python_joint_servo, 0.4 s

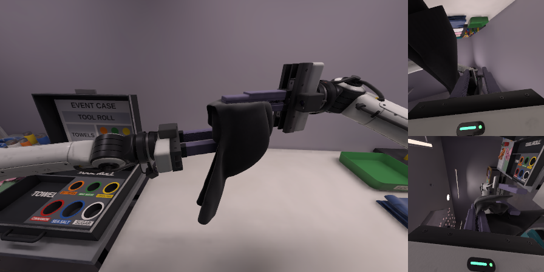R joints 89 36 -71 84 -10 69 25, 408 24 1317, -43 90 0, -8 -4 -100, 4. L joints 93 66 -93 130 -118 -1 -150, 450 19 1223, 42 -91 0, 91 42 -2, 40. Torso joints 396. Base. Head 12 30. Camera 158 19 1390, 85 18 -50, 21 -98 0
right.servo_j([1.559, 0.624, -1.242, 1.469, -0.173, 1.197, 0.429])
right.gripper.move(0.004)
left.servo_j([1.618, 1.149, -1.618, 2.277, -2.057, -0.022, -2.622])
left.gripper.move(0.040)
torso.move(0.396)
base.move(0.000, 0.000, 0.000)
head.move(0.209, 0.523)

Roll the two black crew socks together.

right.servo_j([1.524, 0.631, -1.247, 1.482, -0.184, 1.195, 0.402])
right.gripper.move(0.000)
